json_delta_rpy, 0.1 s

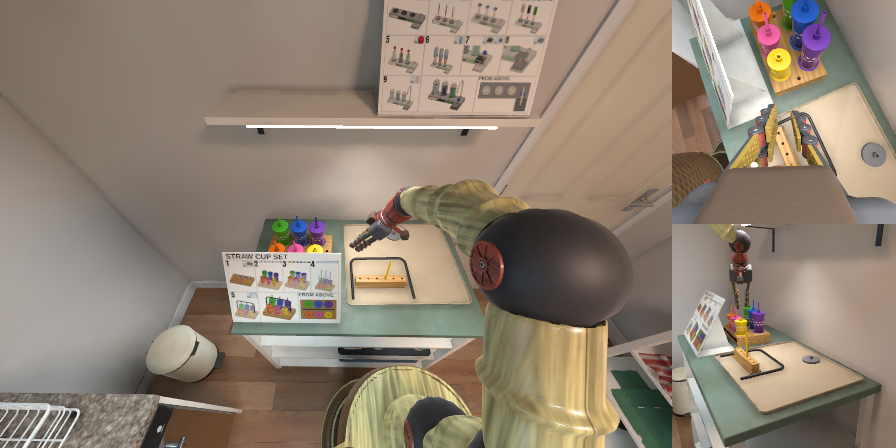R 557 112 254, 16 43 -89, 94 -35 0, 23. Base. Camera 55 192 916, 67 0 -74, 1 -100 0

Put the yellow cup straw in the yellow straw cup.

{"arm": {"position": {"x": -6.5, "y": -22.1, "z": -6.0}, "rotation": {"roll": 0.0, "pitch": -0.1, "yaw": -0.3}}}
